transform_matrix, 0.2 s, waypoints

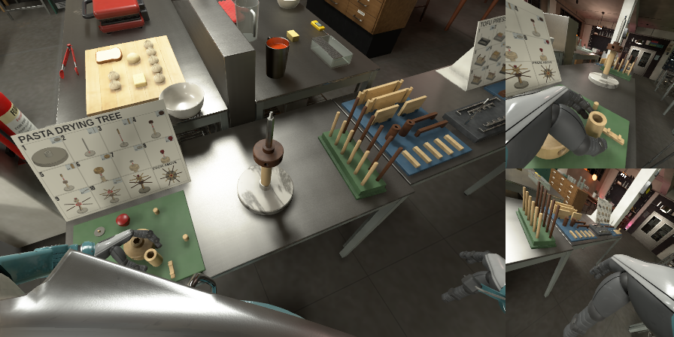R 329 -378 194, 9 15 -98, 87 -50 0, 96, tips 15 -12 123, 21 106 124, 4 106 125. L 213 356 56, -7 -83 -56, -100 8 0, 52, tips 15 -13 124, 21 -80 126, 4 -80 125. Base. Camera 89 19 768, 56 16 -81, 27 -96 0
right matrix: 0.488 0.869 0.085 0.329 0.856 -0.495 0.150 -0.378 0.173 -0.001 -0.985 0.194; gripper: 0.096; thumb: 0.015 -0.012 0.123; index: 0.021 0.106 0.124; middle: 0.004 0.106 0.125
left matrix: -0.040 -0.997 -0.066 0.213 -0.558 0.077 -0.826 0.356 0.829 0.004 -0.560 0.056; gripper: 0.052; thumb: 0.015 -0.013 0.124; index: 0.021 -0.080 0.126; middle: 0.004 -0.080 0.125
base: 0.000 0.000 0.000

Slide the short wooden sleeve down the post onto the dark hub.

right matrix: 0.488 0.869 0.085 0.329 0.856 -0.495 0.150 -0.378 0.173 0.000 -0.985 0.194
left matrix: -0.040 -0.997 -0.066 0.213 -0.559 0.077 -0.826 0.353 0.828 0.004 -0.560 0.055; index: 0.021 -0.081 0.126; middle: 0.004 -0.081 0.125
